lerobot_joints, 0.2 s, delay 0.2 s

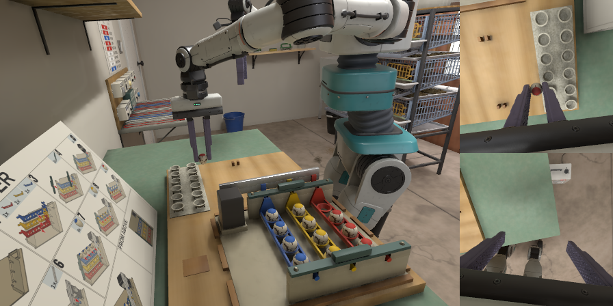R joints 95 28 -79 101 -83 103 -106, 430 -95 247, 0 0 -100, 0 -100 0, 128. L joints 96 50 -109 87 -85 76 -34, 515 311 98, 1 0 -100, 94 35 1, 25. Torso joints 384. Base. Camera 323 987 396, 15 -91 -39, -99 -13 -7
{"right_j1.pos": 95.2, "right_j2.pos": 28.3, "right_j3.pos": -78.7, "right_j4.pos": 101.0, "right_j5.pos": -82.7, "right_j6.pos": 102.5, "right_j7.pos": -106.0, "right_grip.pos": 100, "left_j1.pos": 96.2, "left_j2.pos": 49.6, "left_j3.pos": -108.7, "left_j4.pos": 86.7, "left_j5.pos": -85.4, "left_j6.pos": 76.2, "left_j7.pos": -33.8, "left_grip.pos": 19, "t1.pos": 383.8, "forward.pos": 0.0, "left.pos": 0.0, "turn_left.pos": 0.0}

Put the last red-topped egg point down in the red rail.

{"right_j1.pos": 95.0, "right_j2.pos": 28.3, "right_j3.pos": -78.8, "right_j4.pos": 101.2, "right_j5.pos": -83.0, "right_j6.pos": 102.3, "right_j7.pos": -105.9, "right_grip.pos": 100, "left_j1.pos": 101.8, "left_j2.pos": 67.9, "left_j3.pos": -110.2, "left_j4.pos": 106.2, "left_j5.pos": -88.3, "left_j6.pos": 79.9, "left_j7.pos": -32.3, "left_grip.pos": 17, "t1.pos": 386.2, "forward.pos": 0.0, "left.pos": 0.0, "turn_left.pos": 0.0}
